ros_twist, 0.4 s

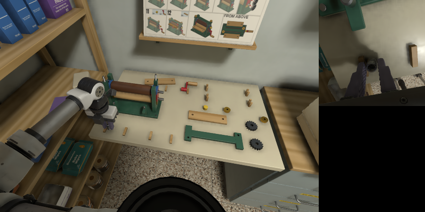R 576 302 24, 0 -1 -100, 0 -100 1, 21. Base. Head 10 50. Camera 246 14 605, 64 12 -76, 18 -98 0

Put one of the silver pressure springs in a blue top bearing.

twist: {linear: {x: 0.001, y: -0.001, z: 0.017}, angular: {x: 0.00, y: 0.00, z: 0.00}}
gripper: {position: 0.000}
cmd_vel: {linear: {x: 0.000, y: 0.000}, angular: {z: 0.000}}
head: {pan: 0.00, tilt: 0.00}
